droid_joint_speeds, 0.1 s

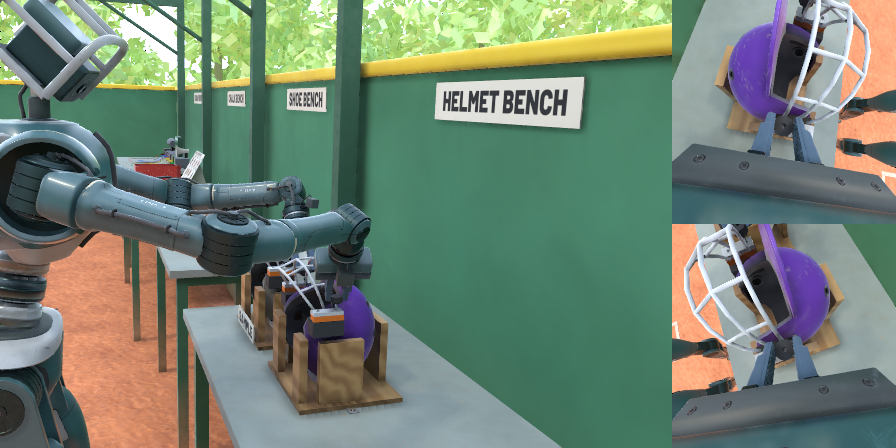R joints 74 31 -76 67 -78 67 -52, 594 -97 251, 9 57 -82, 99 -16 0, 25. L joints 66 29 -57 62 -87 81 -64, 591 133 252, 2 -57 -82, -100 -1 -1, 25. Torso joints 480. Base. Camera 148 -1361 640, 32 93 -18, 95 -32 3

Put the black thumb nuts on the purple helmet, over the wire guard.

[-0.04, -0.01, -0.01, -0.02, -0.01, -0.03, -0.03, 0.88, -0.02, 0.00, -0.01, -0.02, -0.01, -0.02, -0.03, 0.88, 0.000, 0.000, 0.000, 0.00]
